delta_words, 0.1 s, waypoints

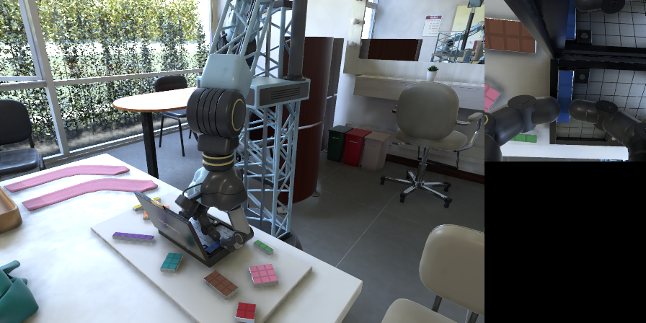R -43 396 518, 0 100 1, -75 -1 66, 8, tips 0 -17 158, 30 110 169, 0 14 160, -30 111 168. Base. Camera 438, 0 38 92, 100 -1 0

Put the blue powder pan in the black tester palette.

R down 1 tipaway 0 open 1t500499500i500501500r500501500 B501500500
